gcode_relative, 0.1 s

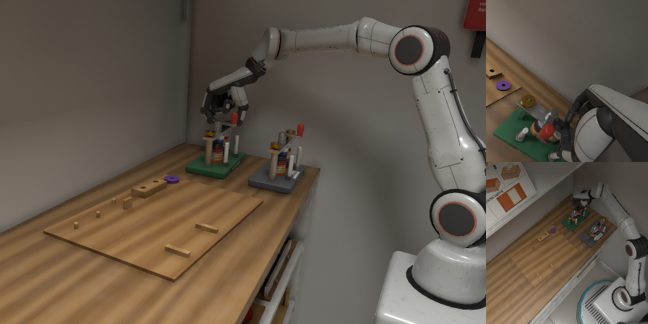R 737 -164 976, -1 0 -100, 99 17 -1, 5, tips 24 46 155, 26 82 158, 9 62 93, -14 57 83, -31 58 75. Base. Camera 168 930 1276, 39 -87 -31, -90 -43 9

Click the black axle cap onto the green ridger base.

G91 G1 X0.0 Y0.0 Z0.0 A0.0 B0.0 C0.0 S7.7
M100 (thumb) -0.2 -1.1 -0.4
M100 (index) -0.2 1.0 -0.8
